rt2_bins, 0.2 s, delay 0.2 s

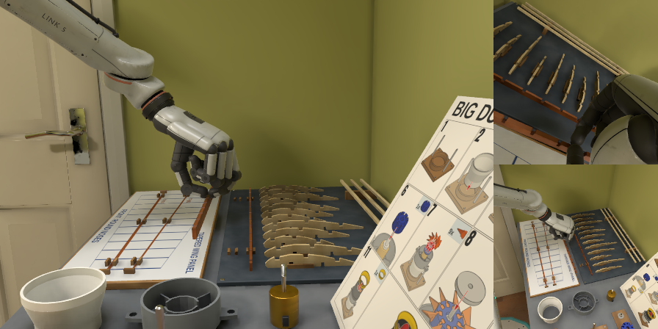R 586 225 51, 1 1 -100, 96 -29 0, 0, tips 25 55 155, 27 77 157, 9 61 97, -14 57 87, -30 57 78. Base. Camera 535 -631 288, 15 97 -19, 99 -16 -3

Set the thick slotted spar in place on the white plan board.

0 93 134 128 128 128 128 255 128 128 128 128 128 128 128 129 127 128 128 127 128 129 126 128 128 128
